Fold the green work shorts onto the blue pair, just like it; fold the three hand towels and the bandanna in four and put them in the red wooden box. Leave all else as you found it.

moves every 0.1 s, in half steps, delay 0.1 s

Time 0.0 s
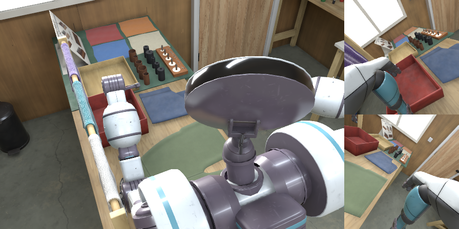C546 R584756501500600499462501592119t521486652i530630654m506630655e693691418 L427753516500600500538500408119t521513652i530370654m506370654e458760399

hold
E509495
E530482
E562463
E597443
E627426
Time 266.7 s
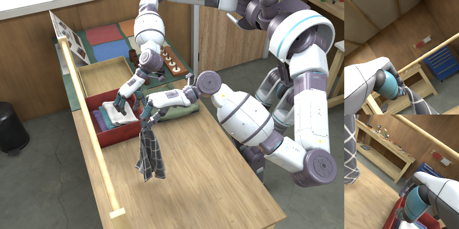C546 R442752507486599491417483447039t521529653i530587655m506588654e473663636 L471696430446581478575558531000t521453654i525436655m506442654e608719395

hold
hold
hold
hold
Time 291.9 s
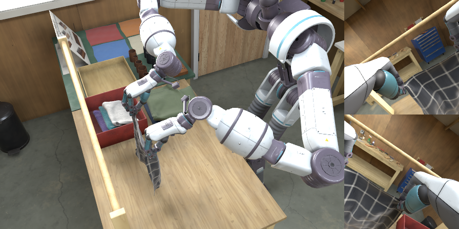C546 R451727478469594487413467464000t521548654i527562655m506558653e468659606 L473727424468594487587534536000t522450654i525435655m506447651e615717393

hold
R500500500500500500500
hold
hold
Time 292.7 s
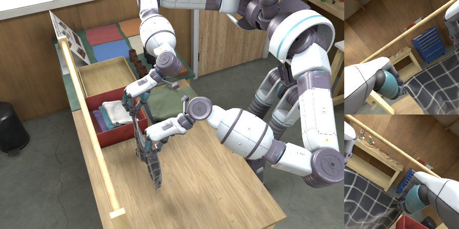C546 R451727478469594487413466464000t521548654i527562655m506558653e468659606 L474727424468594487587534536000t522450654i525435655m506447651e615717393

hold
hold
hold
hold
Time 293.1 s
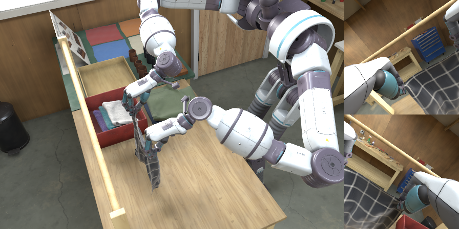C546 R451727478469594487413466464000t521548654i527562655m506558653e468659606 L474727424468594487587534536000t522450654i525435655m506447651e615717393

hold
hold
hold
hold
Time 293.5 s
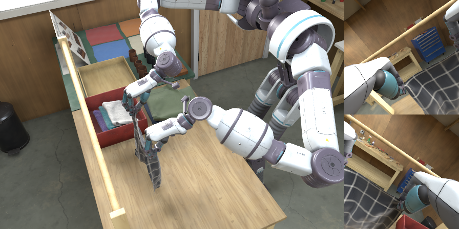C546 R451727478469594487413466464000t521548654i527562655m506558653e468659606 L474727424468594487587534536000t522450654i525435655m506447651e615717393

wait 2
R508508506499500502500e500496500 L507506504499496502500
R516516513 L515514510499492502500
R525524522500500504500 L527524518498488504500
R528526524499500506500 L532524521497486505500
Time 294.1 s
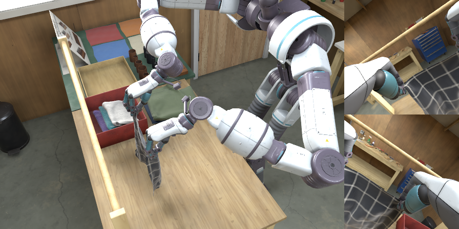C546 R453730480468594487413465464000t521548654i527562655m506558653e468660607 L475729425468594486585535539000t522450654i525435655m506447651e616719393

R532534525 L535532525498488504500
R533536524498500504500e499522511 L533534524496490503500
R534536522498500504500e500520504 L532536521496492503500
R535536520498500504500e499520502 L532538521499494502500
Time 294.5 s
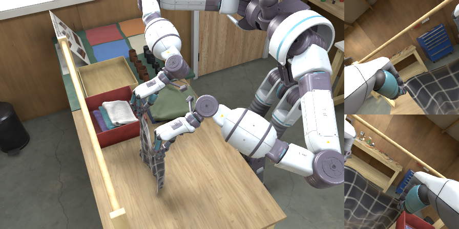C546 R458735484465593486414462465000t521548654i527562655m506558653e468664609 L481734429466592482581538544000t522450654i525435655m506447651e619722395

R532540521e499524502 L535538520499496502500
R533538519499500502500e500526500 L535538520499496502500
R533536519500500504500e499526497 L533536519496494503500
R533538519e500528496 L534538517
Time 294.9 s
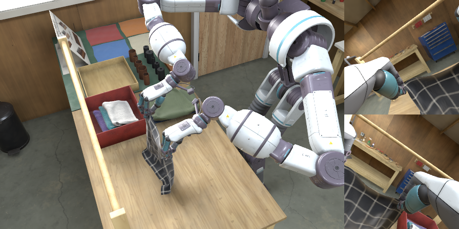C546 R466743489463592484415460465000t521548654i527562655m506558653e468669610 L489742433465591480579540547000t522450654i525435655m506447651e626725396

R534540517499500502500e500530496 L534538517499496502500
R533536515498500504500e501528494 L534536517498496504500
R535538516e501530489 L536540518
R536538516498500504500e501532489 L536538516499498502500
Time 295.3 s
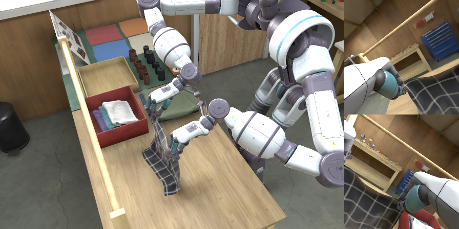C546 R473751493461590483417457465000t521548654i527562655m506557653e468675609 L496750437464590477576543548000t523450654i525435655m506447651e632727398

R535538516e501532489 L536536514499500502500
R535538516500502504500e502534487 L535536516498500504500
R535536516e503534486 L535536516
R537536515498500504500e503534486 L535538516498500504500
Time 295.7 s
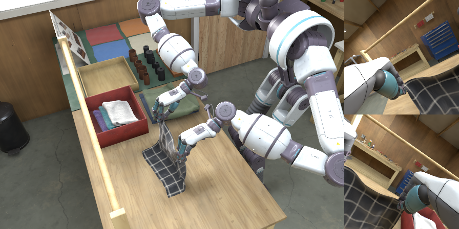C546 R479757495459590483417456466000t521548654i527562655m506557653e468680607 L502756440462590476576544548000t522451654i525435655m506447651e637727398

R537540515e504536488 L536540516
R536538514498500504500e505534487 L536536516498500504500
R535536516e506534485 L536534514
R536538516501500503500e506538485 L537538515497500501500
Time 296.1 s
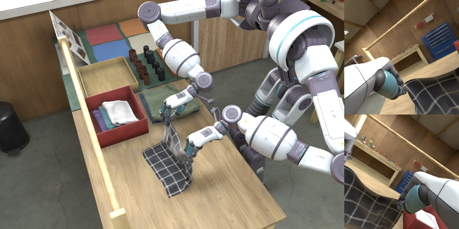C546 R486764499457588482418453466000t521548654i527562655m506557653e469687605 L509764443460588475575547548000t522451654i525435655m506447651e643727399

R536538514501500503500e506540485 L537538515497500501500
R534536513498500504500e507536481 L536536514498500504500
R536538514498500504500e509538482 L536538514
R535538516e508538484 L536538514499500502500
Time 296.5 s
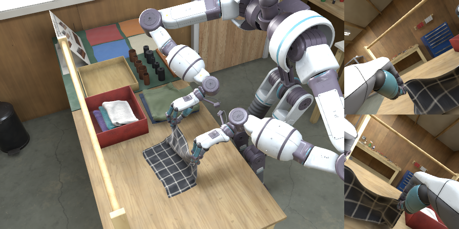C546 R493772502455588481419452466000t521548654i527562655m506557653e470695602 L516771446459587474574549547000t522451654i525435655m506447651e649728401

R536538514499500502500e512542486 L536536514498498504500
R536538514499500502500e517558498 L536538514
R536536514498500504500e523572512 L536536514499500502500
R535538516e527582523 L537538515497500501500
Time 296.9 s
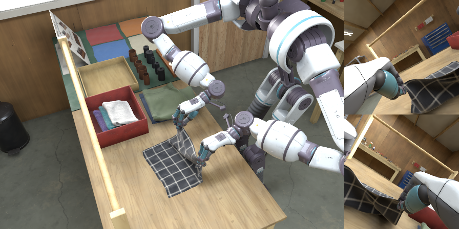C546 R501780505454586480420450467000t521548654i527562655m506557653e473707601 L524779449457586473573551547000t522451654i525435655m506447651e655728403

R535538516500500504500e530582524 L536536516
R536538516e534580526 L536538516499500502500
R537536515498500504500e535574527 L536536514498500504500
R536536514e539574529 L537536515
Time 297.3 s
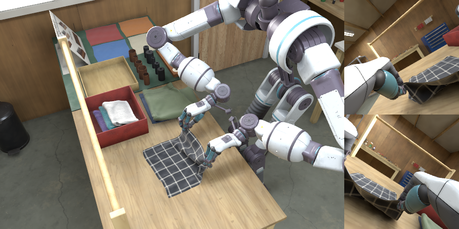C546 R509788508452585480421448467000t521548654i527562655m506557653e480723606 L531787452456585472572552546000t522451654i525435655m506447651e660729405

R537536515498500504500e542572528 L537536515498500504500
R536536516498500504500e544570529 L537536515498500504500
R535532516497500505500e544564529 L536532514498500504500
R531530514e543560531 L531528514
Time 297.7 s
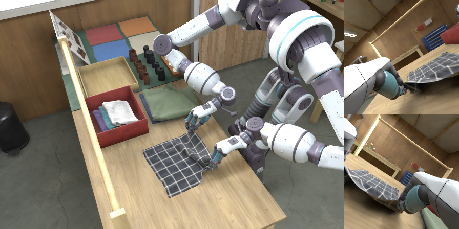C546 R516795511450584480422446468000t521548654i527562655m506557653e488737612 L539794455454584471571554545000t522451654i525435655m506447651e665731408

R524522510498500504500e536546525 L524522510499500502500
R519518507e528534519 L519518507499500502500
Re515518510
hold
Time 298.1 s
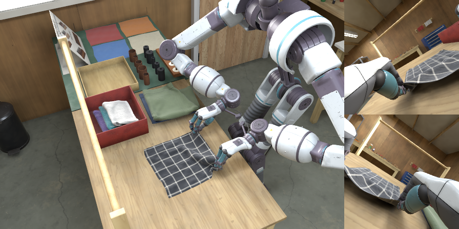C546 R520799513449583479423444468000t521548654i527562655m506557653e493744616 L543798457453583470570556545000t522451654i525435655m506447651e666731409

hold
L500500500
hold
hold
R502500501e508506506 L506500501499496502500
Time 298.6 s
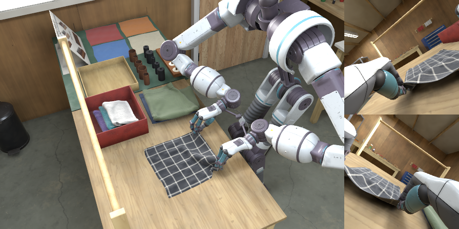C546 R521799513449583479423444468000t521548654i527562655m506557653e494745616 L544798457453583470570556544000t522451654i525435655m506447651e667731409

R502502501e515512514 L513502502499494502500
R503502504e518516518 L520502506499492502500
R502502505e517516520 L524502506497490501500
R503502504499500502500e519518521 L526502507496490503500
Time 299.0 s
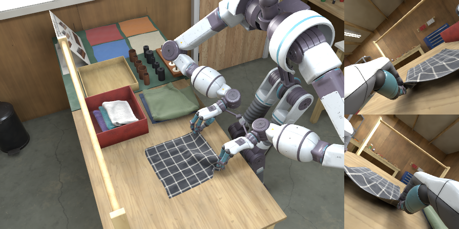C546 R521799514449583479423445468000t521548654i527562655m506557653e497747620 L547799458454582467567557548000t523451654i525435655m506447651e668733411

R503502504e519516519 L525502504498490504500
Re519516519 L524504506499490502500
R503502504e518516518 L521502504499490502500
Re518516518 L516502504497492501500
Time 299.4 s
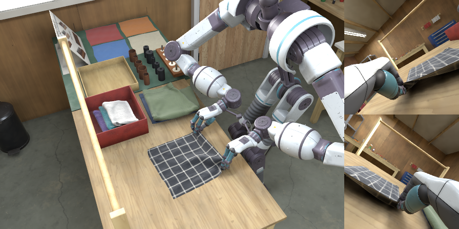C546 R522800514448583479423444468000t521548654i527562655m506557653e501751624 L552799459455581463563558551000t523451654i525435655m506447651e671736414

Re519514516 L513502502
R500500500
L503500499500498500500
L500500500
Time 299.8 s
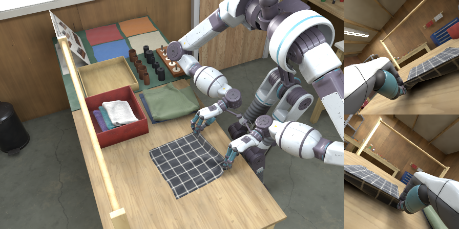C546 R522800514448583479423444468000t521548654i527562655m506557653e503753626 L554799459455581462562559552000t523451654i525435655m506447651e672737415

hold
hold
hold
R502498501501500498500t503526490i502485494m500498498e508506506 L502500501t501477491i504519493m500497501
Rt501506496i502499498m499512501e515510514 L504498502t500496497i504504498m499485503
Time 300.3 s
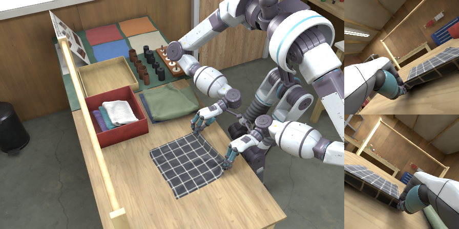C546 R522800514448583479423444468000t521548654i528562655m506557653e503753626 L554799459456581461561559553000t523450654i528435656m506447651e672737415

R504496502501500498500t500486499i502520501m499526502e519514516 L505498503t498514500i502483500m498473504
R505496503501500498500t500479500i500524500m500529502e519514516 Lt499517500i499475499m499468505
R505496503502500496500t500478500i500522500e520514517 L504500500t499522500i500475498m501483501
R504496502t500489500i500512499e520512517 L504498500t500513500i500488499m501490500
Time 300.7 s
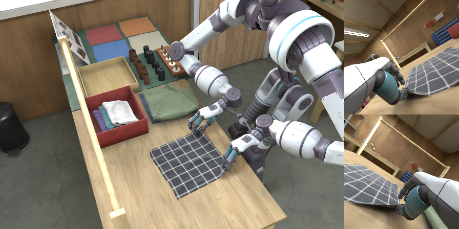C546 R523799515450584480422446468031t521533654i530582655m505585654e506755629 L555799460455581461561559553027t522464654i530418655m505416656e672737415

R504498502501500498500t500497500i500505500e520512517 L505498503t500506500m500496499
R504498502501500498500e518512514 L505498503t500501500
R504496502499500497500e511508510 L505498503
R504496502499500497500e504502505 L504498502
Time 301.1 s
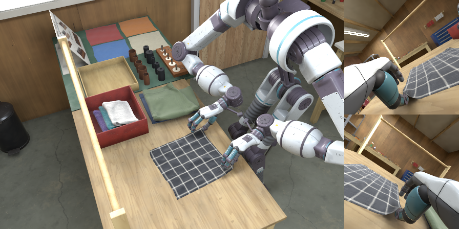C546 R524799515452585480421448467043t521526653i530590655m506589654e510758633 L556798460455581461561559553043t521474653i530411655m505411655e673736415

R504498502501500498500i500499500e502500501
hold
hold
hold
R508500502e511508505 L508500502499502502500
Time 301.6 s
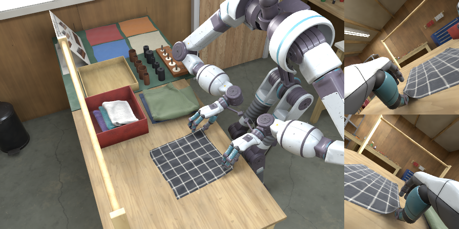C546 R524798515452586481421448467042t521526653i530589655m506589654e511758633 L556798460455581461561559553043t521474653i530411655m505411655e673736415

R517500506501500498500e525516513 L516498504
R530496511501500494500e540526523 L528498507498502504500
R534490513502500492500e547528526 L531494509497504505500
R529484513503498490500e547526526 L528488507495506506500
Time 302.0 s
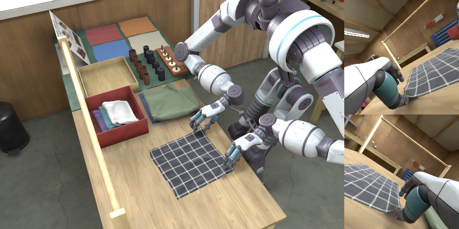C546 R528798517455587481419451467042t521526653i530589655m506589654e517762636 L560798461453580461561560551043t521474653i530411655m505411655e675733415

R520474510505498491500 L521478504494508508500
R505466503505496491500 L508472497494508508500
R491460495502496492500 L498466495494508508500e493470478
R479466489502496492500 L487468491497508505500
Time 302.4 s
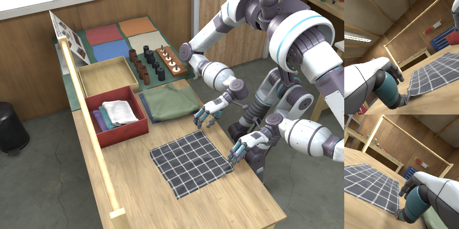C546 R532792518461590483417457464042t521526653i530589655m506589654e519763639 L563793462447575461560566545043t521474653i530411655m505411655e676728411

R472470485503494495500 L479472489498510504500
R468478484502494496500 L470480484500508500500
R466484483502496496500e472484493 L465484484501508498500
R469492482502498496500e476486490 L465490484501506498500
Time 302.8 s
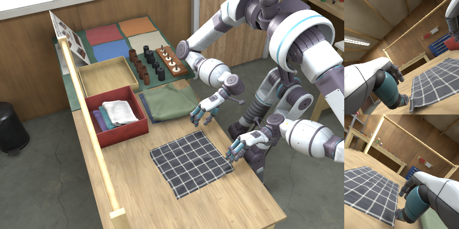C546 R526787515465592483417461460042t521526653i530589655m506589654e515759638 L558788459444574463562567541043t521474653i530411655m505411655e672723407

R472496481501498498500e480488492 L467494485501506498500
R478496486 L472496488
R484498492500498500500 L481498493501502498500
R493500496 L490500497
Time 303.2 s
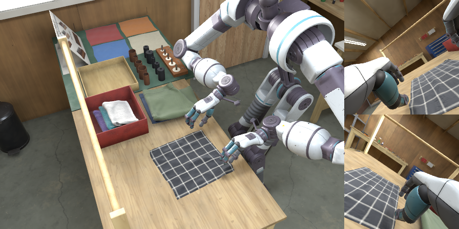C546 R521786512466593483417462459042t521526653i530589655m506589654e512757636 L552787457444575465564566539043t521474653i530411655m505411655e670721405

R496500498
hold
hold
hold
R493500496501500498500t500498500i500502500m500502500 L488500496502502496500t500502500i500498500m500498500
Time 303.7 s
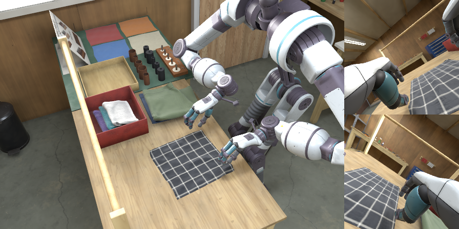C546 R520786512466593483417462459042t521526653i530589655m506589654e511757636 L551787456444575466564566539043t521474653i530411655m505411655e670721405

R482500491500498496500 L477498493506502492500
R470500484501496494500 L461496489508504488500
R460502482502494492500m500501500e475476501 L453498487510506485500
R458502481503494490500e470472501 L449498485510506480500
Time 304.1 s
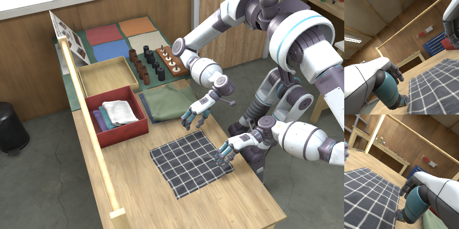C546 R516786509469594483417465457046t521525653i530591655m506591654e510756636 L546787455448580470569560540046t521475653i530409655m505409655e668720403

R457504483503494490500e474474502 L449498485512506477500
R460506482503492490500e479478502 L454498485512506477500
R464506484503492490500e479480501 L456498484514506478500
R466506483504496488500e480482494 L463500485514506478500
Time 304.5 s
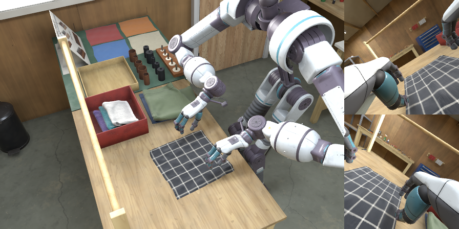C546 R508788505477596485417473452046t521525653i530591655m506591654e504750636 L535787452462590480580543542046t521475653i530409655m505409655e660717399

R470508484505498487500 L465504484515506476500
R472512485507500486500 L470510484515506476500
R475516487507500486500 L474514485515504476500
R477518488507500486500 L476518485515504476500
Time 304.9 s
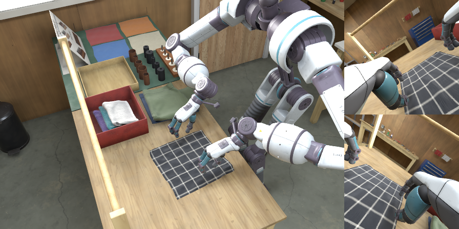C546 R503790503486598489415482450046t521525653i530591655m506591654e501748634 L530789450475596489586527542046t521475653i530409655m505409655e656715396

R479520489506500488500 L478520486514504478500
R481526493506500488500e491492491 L480526490513504480500
R486530493505500487500e493496492 L486532493512504481500
R489536495503500490500e498500495 L489536495507502486500
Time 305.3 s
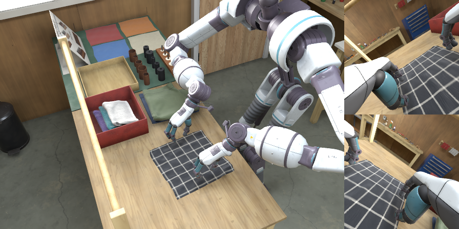C546 R499795501496600494414493449046t521525653i530591655m506591654e499747631 L526794447491600500591508541046t521475653i530409655m505409655e649716395

R493538496504500493500 L493538496505500491500
R496530498 L496530498
R498522499501500498500 L500522500501500498500
R500512500 L500514500
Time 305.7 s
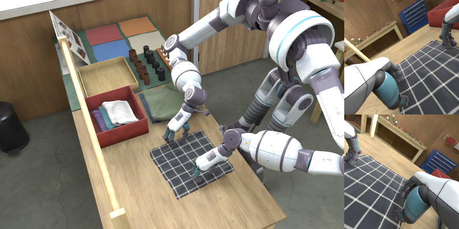C546 R498801500499600496414497449046t521525653i530591655m506591654e500748630 L526800447495600502591503542046t521475653i530409655m505409655e648719396

hold
L500500500
hold
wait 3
R500504500 L500502500
